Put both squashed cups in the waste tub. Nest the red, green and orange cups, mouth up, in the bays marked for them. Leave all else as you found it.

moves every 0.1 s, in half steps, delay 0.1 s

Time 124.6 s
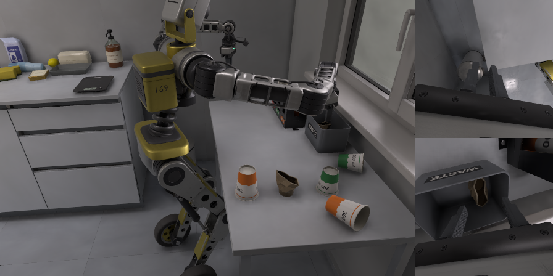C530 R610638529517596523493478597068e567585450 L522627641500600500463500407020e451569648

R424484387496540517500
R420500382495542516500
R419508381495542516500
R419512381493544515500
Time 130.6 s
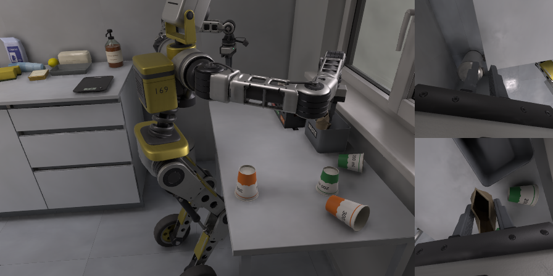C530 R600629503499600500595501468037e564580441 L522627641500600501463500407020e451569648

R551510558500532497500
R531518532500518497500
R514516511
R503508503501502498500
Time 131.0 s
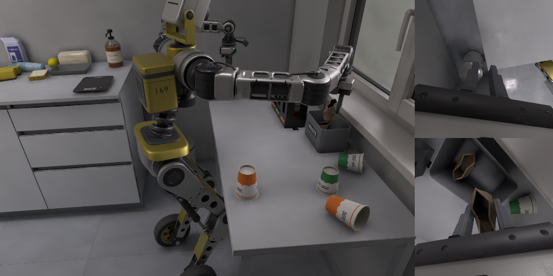C530 R612629516499600500584500445037e570581458 L522627641500600500463500407020e451569648

R500502500
hold
R501502498
R503514500500498500500
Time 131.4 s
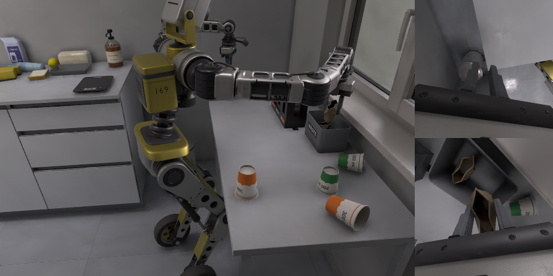C530 R612630516500600500583500445037e570581458 L522627641500600500463500407020e451569648

R504528498
R503540500500498500500
R501546498
R500552500
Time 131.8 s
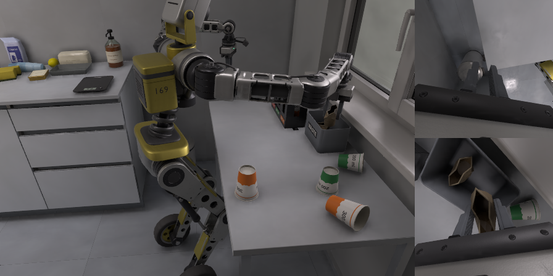C530 R613638516500600500584500446037e570584458 L522627641500600500463500407020e451569648

R500554500
R500556500
R500554500
R500552500
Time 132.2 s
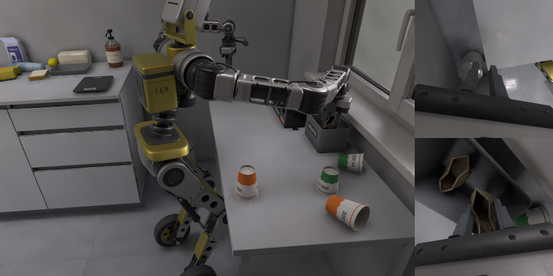C530 R613650516500600500584500446037e569589459 L522627641500600500463500407020e451569648

R500548500
R500542500
R500534500
R500524500
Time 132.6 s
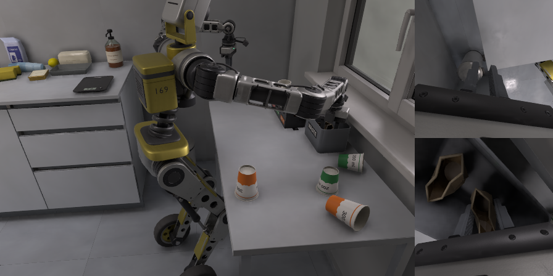C530 R613658516500600500584500446037e569593460 L522627641500600500463500407020e451569648

R500514500
R500506500
R500502500501500498510
hold
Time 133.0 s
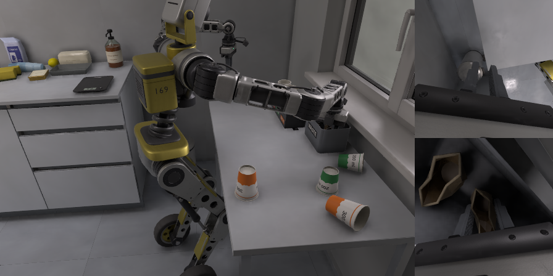C530 R613661516500600500584500446047e568594460 L522627641500600500463500407020e451569648

R500500500500500500500
hold
R500500500
hold
hold
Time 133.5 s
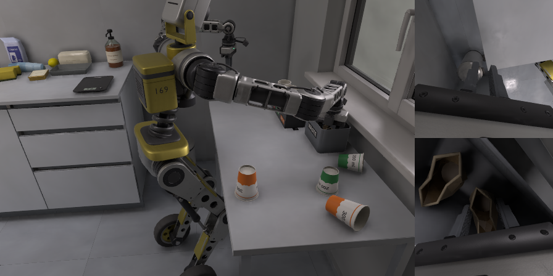C530 R613661516500600500584500446047e568594460 L522627641500600500463500407020e451569648

R500490500
R500476500
R500454500
R500436500
R500422500
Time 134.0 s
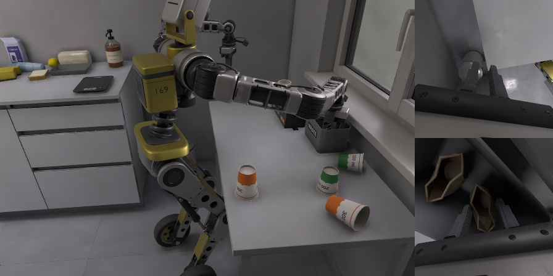C530 R613654516500600500584500446047e569591459 L522627641500600500463500407020e451569648

R498418496500500500495
R488420467502504501500
R476430434502510504486
R466450401503516505500
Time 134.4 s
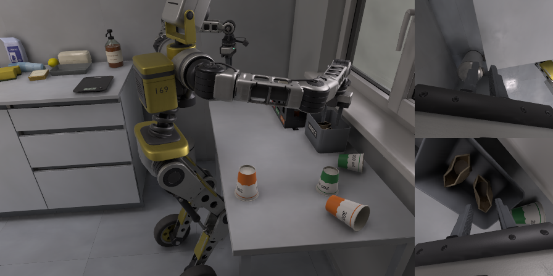C530 R612639514500600501584500445042e569585455 L522627641500600500463500407020e451569648

R459472385505518507491e454484388
R454488376507520508500e439490384
R454496376507520508500e430492392
R454504376505518507500
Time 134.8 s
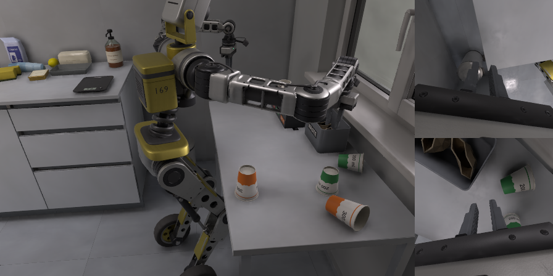C530 R602631487497600505574506433022e555581426 L522627641500600500463500407020e451568648

R454510376505518507500
R454518381504518508500
R459524395504516508497
R471528431503512505500
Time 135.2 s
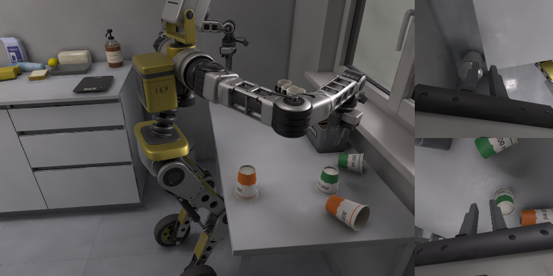C530 R594633464493599509566511425022e542580413 L522627641500600500463500407020e451568648

R483526463
R493516487499502502500
R498506496
hold
